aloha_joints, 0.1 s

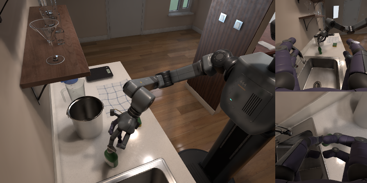R joints 43 34 -32 102 -143 84 -33, 740 -117 1088, 62 11 -78, -26 -91 -33, 0, tips 0 0 176, 22 13 130, -22 13 130, -22 -13 130. L joints 12 47 19 106 129 -83 28, 596 284 1271, 22 -97 -7, -96 -20 -17, 151, tips 22 88 176, 22 -88 176, -22 -88 176, -22 88 176. Torso joints 718. Camera 830 318 1804, -32 -67 -67, -92 39 5
[0.208, 0.818, 0.336, 1.853, 2.250, -1.451, 0.489, 1.00, 0.022, 0.088, 0.176, 0.022, -0.088, 0.176, -0.022, -0.088, 0.176, -0.022, 0.088, 0.176, 0.750, 0.599, -0.558, 1.781, -2.504, 1.459, -0.576, 0.00, 0.000, 0.000, 0.176, 0.022, 0.013, 0.130, -0.022, 0.013, 0.130, -0.022, -0.013, 0.130, 0.718]

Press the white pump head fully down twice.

[0.213, 0.818, 0.330, 1.848, 2.249, -1.450, 0.488, 1.00, 0.022, 0.088, 0.176, 0.022, -0.088, 0.176, -0.022, -0.088, 0.176, -0.022, 0.088, 0.176, 0.733, 0.601, -0.567, 1.772, -2.512, 1.435, -0.576, 0.00, 0.000, 0.000, 0.176, 0.022, 0.014, 0.131, -0.022, 0.013, 0.130, -0.022, -0.013, 0.130, 0.718]
